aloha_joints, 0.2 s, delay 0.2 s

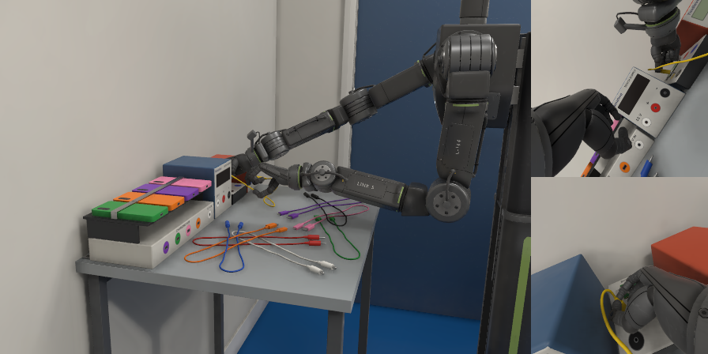R joints 60 6 -84 44 7 -22 143, 720 29 889, 40 75 -53, 84 -53 -11, 0, tips 16 31 90, 16 46 91, 5 37 56, -9 35 50, -18 34 45. L joints -3 0 -7 103 -31 -17 12, 570 172 907, 74 20 -64, -67 22 -71, 7, tips 15 -26 91, 15 -53 92, 5 -36 62, -9 -34 56, -18 -33 50. Torso joints 784. Base. Camera 175 1391 1255, 27 -93 -24, -96 -28 1
[-0.053, -0.007, -0.121, 1.791, -0.535, -0.289, 0.210, 0.08, 0.015, -0.026, 0.091, 0.015, -0.053, 0.092, 0.005, -0.036, 0.062, -0.009, -0.034, 0.056, -0.018, -0.033, 0.050, 1.045, 0.098, -1.466, 0.760, 0.130, -0.384, 2.499, 0.00, 0.016, 0.031, 0.090, 0.016, 0.046, 0.091, 0.005, 0.037, 0.056, -0.009, 0.035, 0.050, -0.018, 0.034, 0.045, 0.784, 0.000, 0.000, 0.000]

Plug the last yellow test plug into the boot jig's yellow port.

[-0.051, -0.007, -0.121, 1.789, -0.535, -0.290, 0.210, 0.08, 0.015, -0.025, 0.090, 0.015, -0.054, 0.091, 0.005, -0.037, 0.062, -0.009, -0.034, 0.056, -0.018, -0.033, 0.050, 1.042, 0.085, -1.476, 0.737, 0.130, -0.386, 2.488, 0.00, 0.015, 0.037, 0.088, 0.016, 0.040, 0.089, 0.005, 0.037, 0.054, -0.009, 0.036, 0.048, -0.018, 0.035, 0.044, 0.784, 0.000, 0.000, 0.000]
